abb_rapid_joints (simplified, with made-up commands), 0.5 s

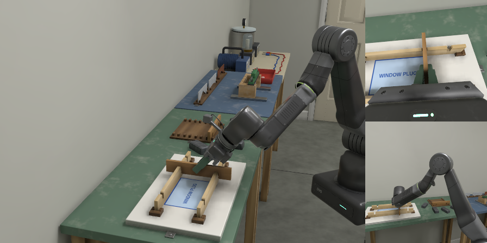R joints -10 40 86 -51 39 -94, 701 -41 59, 49 -41 -77, -63 -78 1, 9. Torso joints 375. Base. Camera 1218 1062 673, -36 -86 -35, -92 39 1
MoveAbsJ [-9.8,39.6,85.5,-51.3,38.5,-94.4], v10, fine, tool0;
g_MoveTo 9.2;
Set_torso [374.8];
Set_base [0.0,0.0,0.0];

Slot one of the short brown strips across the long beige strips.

MoveAbsJ [-9.6,40.8,86.7,-53.7,36.9,-91.5], v30, fine, tool0;
g_MoveTo 0.4;
